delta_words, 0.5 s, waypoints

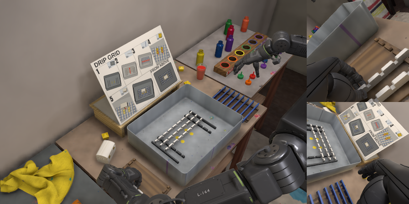R 420 820 1020, 0 100 0, -97 0 25, 81, tips 13 -10 103, 18 89 104, 3 90 105, -11 90 102, -24 88 86. L -73 1035 582, 0 100 0, -67 0 -74, 3, tips 13 -32 105, 20 -47 106, 6 -48 106, -8 -34 55, -18 -33 50. Base. Camera 1060, 0 70 71, 100 0 0

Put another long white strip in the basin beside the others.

R left 1 tipaway 0t500500500i500500500r500500500l500500500 L up 35 near 1 ccw 1 close 3t501490496i498504497m499504497r500500496l501499497 B500500500
